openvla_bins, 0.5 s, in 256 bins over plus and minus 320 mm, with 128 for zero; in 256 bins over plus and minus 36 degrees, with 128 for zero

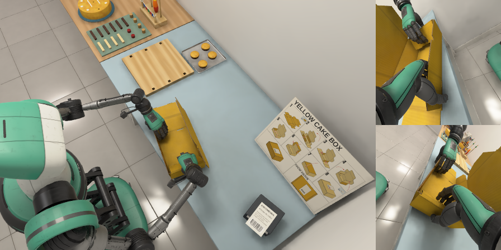R -17 196 1220, -2 42 91, -36 -85 39, 44, tips 15 21 124, 21 80 126, 4 80 126, -12 77 122, -28 72 109. L -163 39 1337, 1 48 88, -68 -63 36, 63, tips 15 -8 124, 21 -86 125, 4 -86 125, -13 -87 121, -28 -88 109. Base. Camera 1965, -1 -48 -88

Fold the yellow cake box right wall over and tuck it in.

128 131 130 121 131 126 53 128 130 128 128 126 128 128 126 128 128 127 128 128 128 128 128 128 128 128 128 128 184 128 128 128 128 128 129 128 128 128 128 128 128 128 128 128 128 128 128
